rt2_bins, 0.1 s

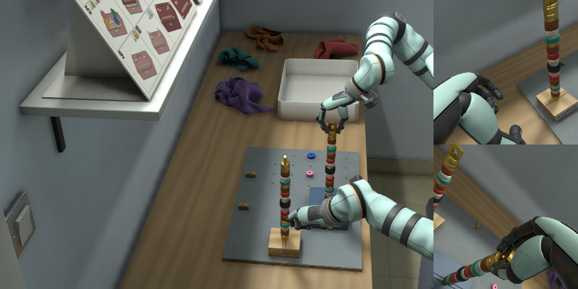R 501 5 289, 0 0 -100, 99 -14 0, 15, tips 11 25 104, 18 52 104, 3 54 105. L 543 294 196, -1 -42 -91, -100 2 0, 29, tips 13 -11 91, 13 -68 91, 5 -37 62. Base. Camera 516 1463 1176, 17 -83 -54, -98 -16 -5

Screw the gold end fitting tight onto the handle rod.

0 128 128 128 128 128 128 254 128 128 128 128 128 128 128 128 128 128 128 128 128 128 128 164 128 128 128 128 128 128 128 128 128 128 128 128
